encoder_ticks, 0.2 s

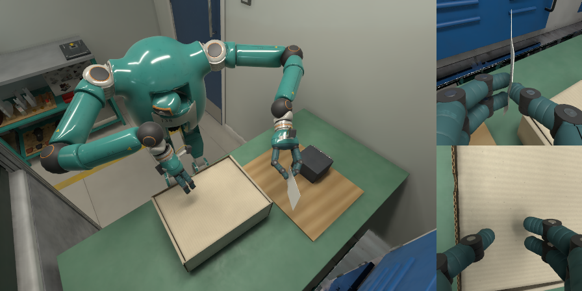R joints 79 50 -50 113 73 -89 59, 479 -71 164, 24 22 -95, 93 24 29, 30, tips 0 -24 145, 12 23 147, -12 24 147. L joints 69 82 -60 112 36 -27 149, 626 234 231, 83 -38 -40, -41 -91 1, 0, tips 0 7 144, 12 -6 146, -12 -5 146. Torso joints 457. Base. Camera 886 -110 808, -61 25 -75, 41 91 -3
2951,2617,1475,3336,2884,1039,2720,30,0,-24,145,12,23,147,-12,24,147,2838,2978,1371,3325,2459,1746,3741,0,0,7,144,12,-6,146,-12,-5,146,457,0,0,2048

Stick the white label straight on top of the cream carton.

2954,2618,1476,3276,2886,1066,2627,31,0,-25,145,12,23,147,-12,23,147,2972,2918,1308,3323,2625,1630,3677,0,0,-5,138,12,3,141,-12,6,140,457,0,0,2048
